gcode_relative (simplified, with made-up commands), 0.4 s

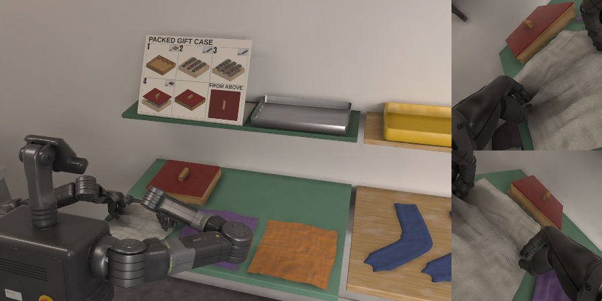R 491 -104 775, 1 0 -100, 99 11 1, 6, tips 15 29 125, 21 49 125, 4 51 125, -12 47 121, -28 49 110. L 492 98 774, 1 0 -100, -100 10 -1, 1, tips 16 -39 122, 21 -56 124, 4 -55 124, -12 -53 122, -28 -55 109. Base. Camera -594 -733 1788, 81 29 -50, 31 -95 -5

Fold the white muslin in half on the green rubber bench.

T1 G91 G1 X-0.4 Y-0.2 Z-0.6 A0.0 B0.0 C0.0 S0.0
T1 M100 (thumb) 1.0 10.4 -2.2
T1 M100 (index) 0.0 -2.9 -1.4
T1 M100 (middle) -0.1 -1.3 -1.0
T2 G91 G1 X0.2 Y-0.3 Z-0.5 A0.0 B0.0 C0.0 S0.0
T2 M100 (index) 0.1 1.0 -0.3
T2 M100 (middle) 0.0 1.2 0.5
T2 M100 (ring) 0.0 1.2 0.0
T2 M100 (little) -0.1 1.2 0.0
